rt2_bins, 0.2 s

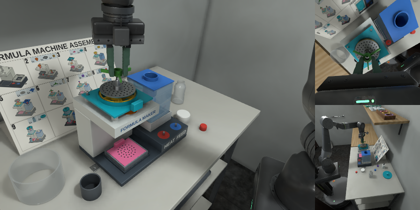R 585 115 287, 0 0 -100, -69 -72 0, 23. Base. Camera 286 524 516, 34 -77 -54, -88 -46 9

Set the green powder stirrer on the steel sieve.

0 128 128 121 129 128 129 228 128 128 128
